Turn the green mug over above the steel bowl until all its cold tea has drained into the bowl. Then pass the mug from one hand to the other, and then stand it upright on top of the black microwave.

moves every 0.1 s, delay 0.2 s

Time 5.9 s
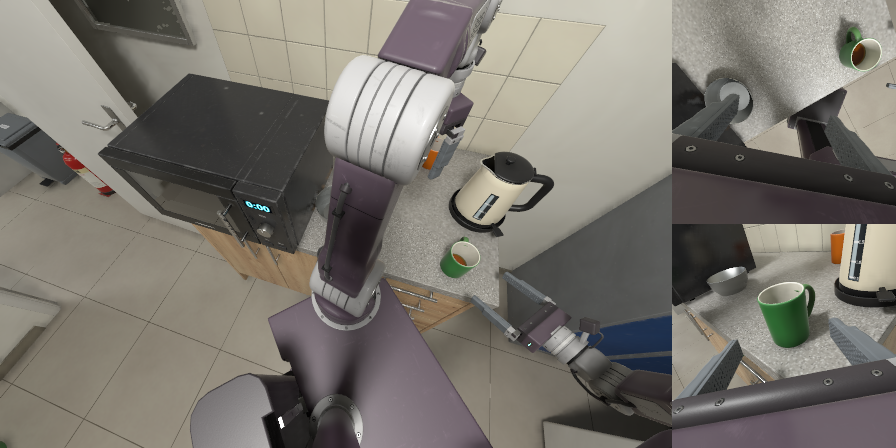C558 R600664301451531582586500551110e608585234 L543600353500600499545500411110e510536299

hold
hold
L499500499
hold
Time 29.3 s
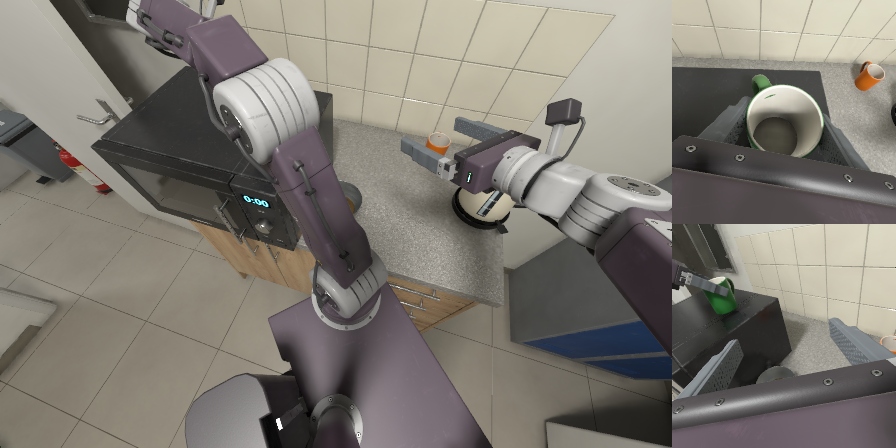C558 R543578345457531585589500545110e554541228 L464587401539571559584500445080e481546314

hold
R502500499 L502498500
hold
hold
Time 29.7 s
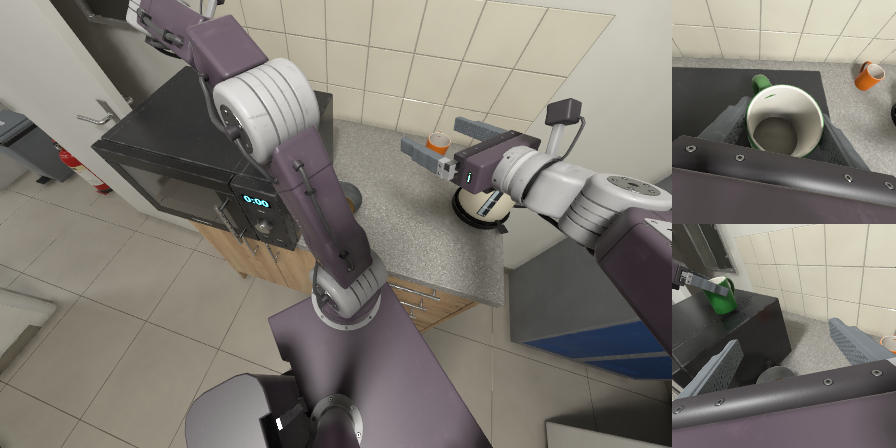C558 R543578345457531585589500545110e554541228 L464587401539571559584500445080e481546314

R502499499
hold
hold
L501501498
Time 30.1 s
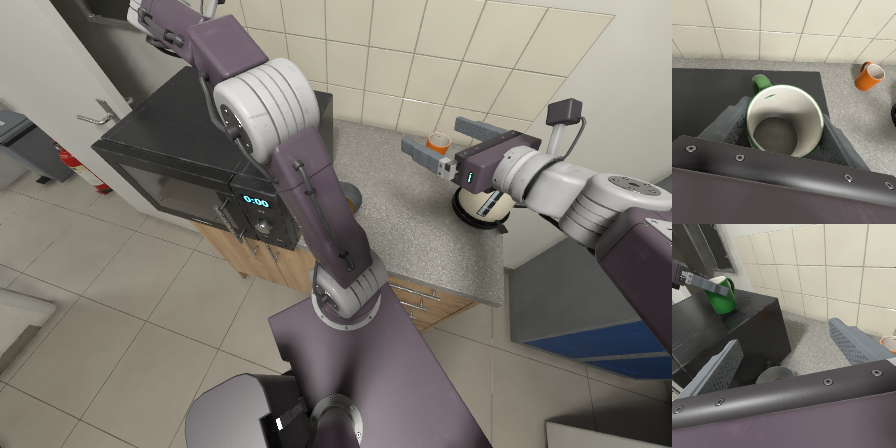C558 R543578345457531585589500545110e555541228 L464587401539571559584500445080e481546314

L501503498
L501504499
L501504499
L501504499
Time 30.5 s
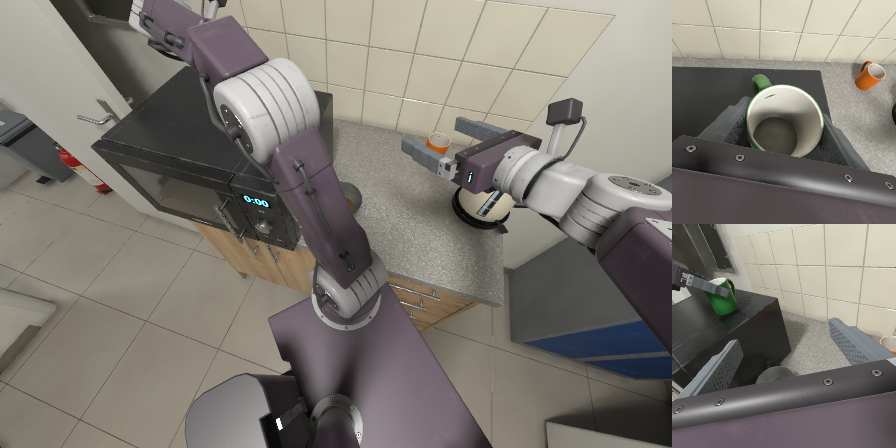C558 R543578346457531585589500545110e555541228 L464588401539571559584500445080e481546314

L501504498
L502504498
L501498499
L501498499
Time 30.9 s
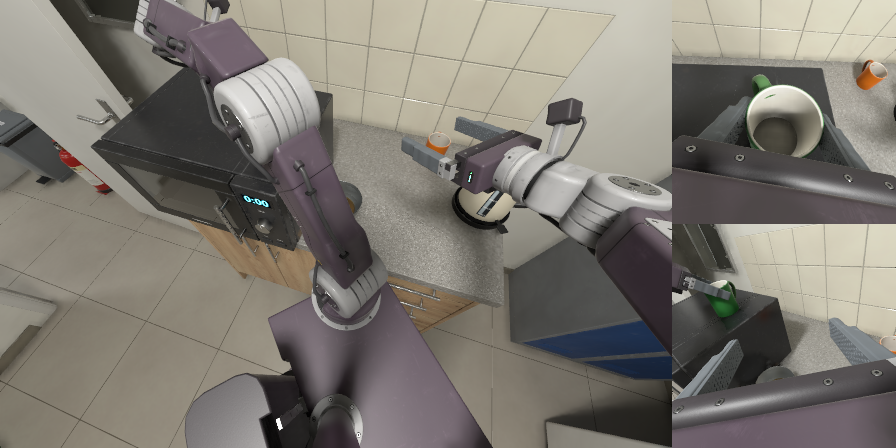C558 R543578346457531585589500545110e555541228 L464590401539570560584500445080e481546314

hold
hold
hold
hold
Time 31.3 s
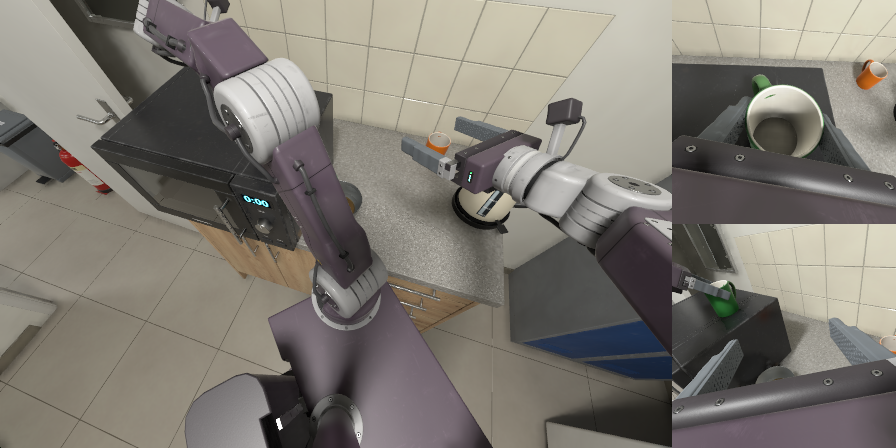C559 R543578346457531585589500545110e555541228 L464590401539571559584500445080e481546314

L502499498500500500530
hold
hold
hold
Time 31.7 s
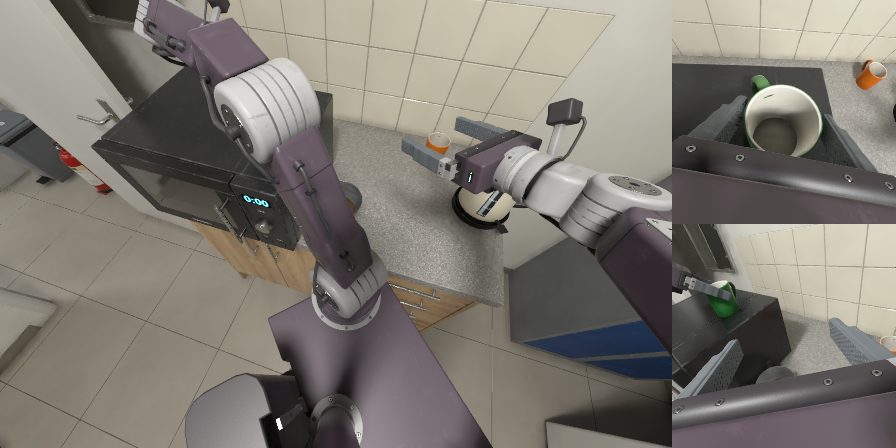C558 R543578346457531585589500545110e555541228 L464590401539571559584500445106e481546314

hold
L499496496
L496491492
L492483486
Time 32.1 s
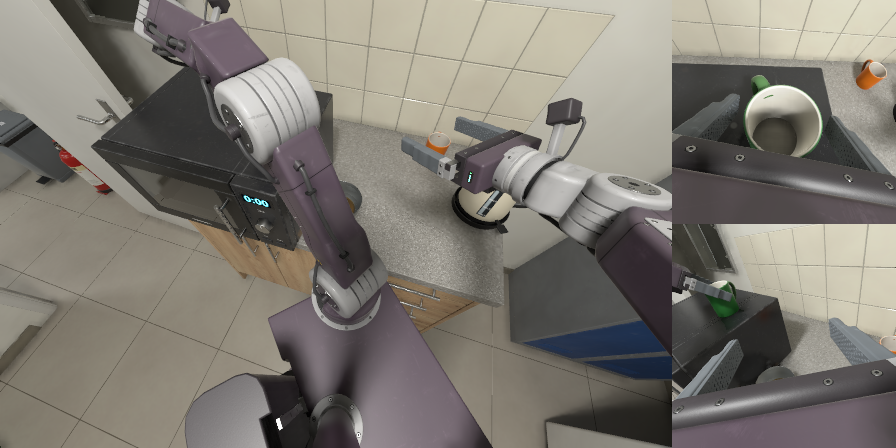C558 R543578346457531585589500545110e554541228 L464590401539571559584500445110e481546314

L489476480
L486472475
L485470474
L486472476
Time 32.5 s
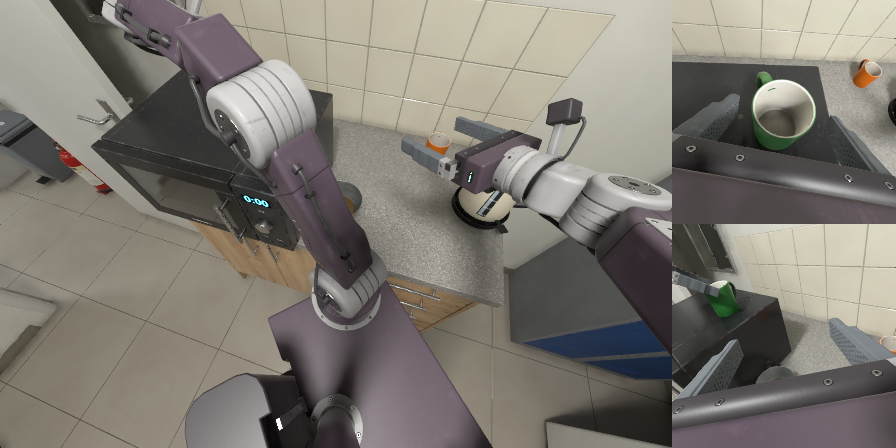C558 R543578346457531585589500545110e554541228 L460582395539571559584500445110e480545312

L488475479
L492482484
L496488490
L499494495
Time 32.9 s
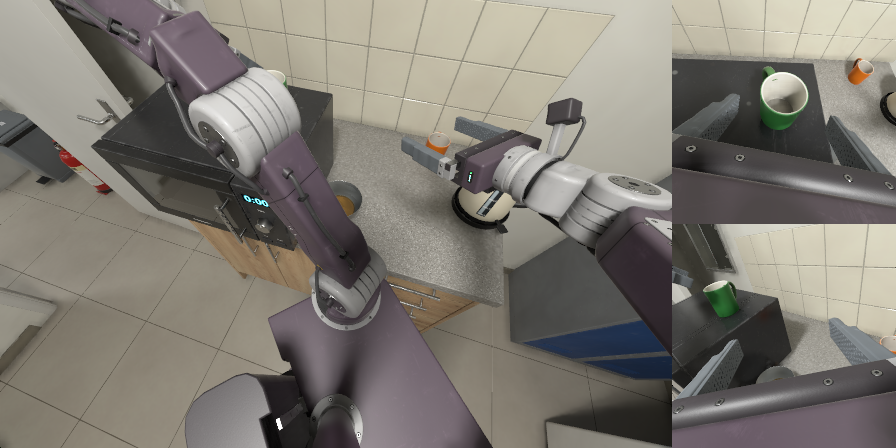C558 R543578346457531585589500545110e555541229 L453571385538571559584500446110e476546310

hold
hold
hold
hold
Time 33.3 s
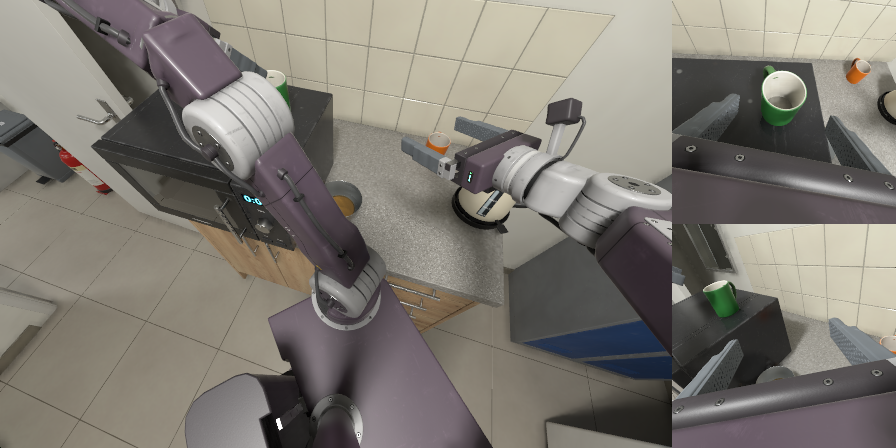C558 R543578346457531585589500545110e555541229 L452569384539571559584500445110e473547310

hold
hold
hold
hold
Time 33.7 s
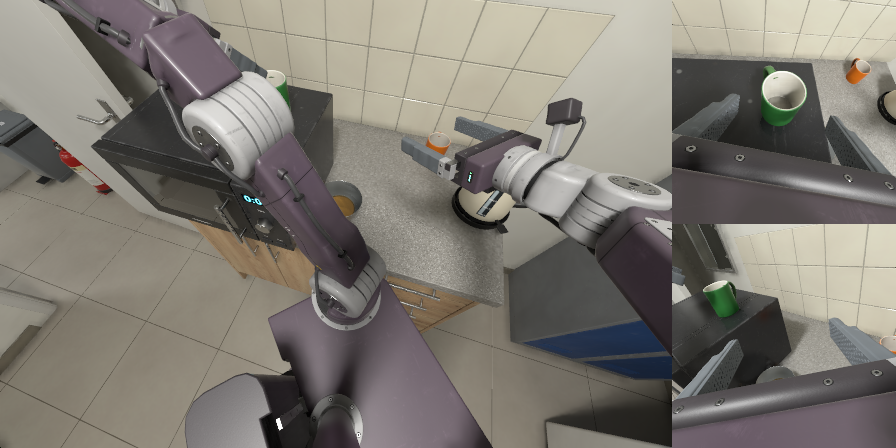C558 R543578346457531585589500545110e555541229 L452569384539571559584500445110e473547310

hold
hold
hold
hold
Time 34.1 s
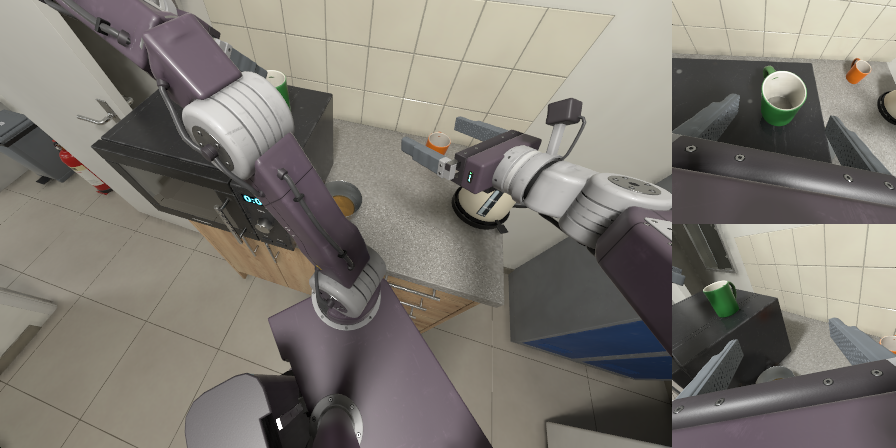C558 R543578346457531585589500545110e555541229 L452569384539571559584500445110e473547310

hold
hold
hold
hold
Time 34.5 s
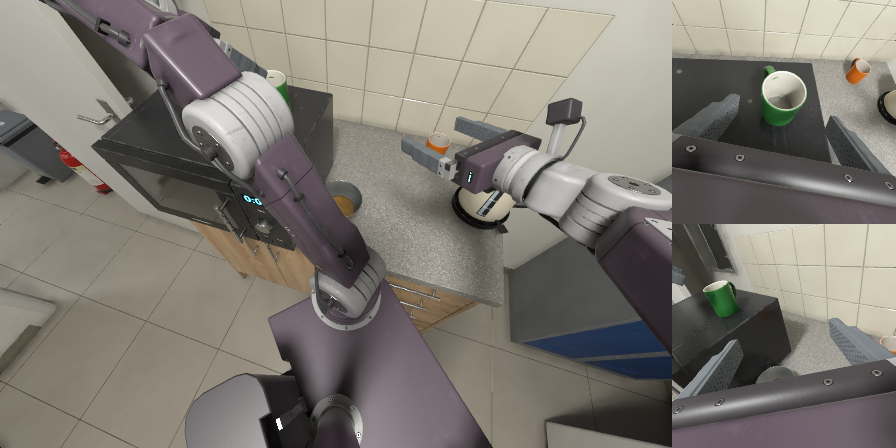C558 R543578346457531585589500545110e555541229 L452569384539571559584500445110e473547310

done
